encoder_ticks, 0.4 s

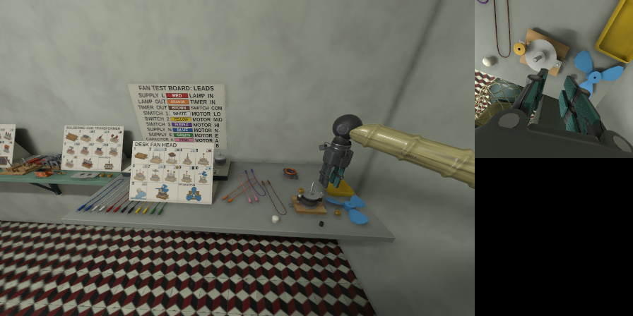R joints 112 64 82 106 103 98 40, 689 -378 170, 0 0 -100, 5 -100 0, 33. Torso joints 478. Base. Camera 142 0 557, 89 1 -46, 1 -100 0
3327,2772,2977,3253,3218,3168,2498,33,478,0,0,2048

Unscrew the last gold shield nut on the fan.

3340,2676,2964,3225,3245,3147,3036,33,478,0,0,2048
